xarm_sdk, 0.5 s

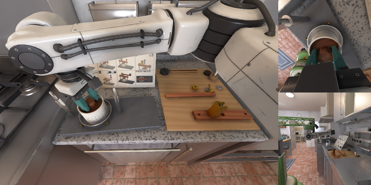R 779 299 111, 0 1 -100, 83 -55 -1, 42. Base. Head -14 48. Camera 519 176 410, 65 -16 -74, -24 -97 0
arm.set_servo_cartesian([779.4, 299.3, 110.6, -179.6, -0.3, 56.5])
arm.set_gripper_position(383)
base.move(0.0, 0.0, 0.0)
head.move(-14.0, 47.9)

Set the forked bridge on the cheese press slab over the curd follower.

arm.set_servo_cartesian([778.2, 292.8, 158.1, -179.6, -0.3, 56.4])
arm.set_gripper_position(483)
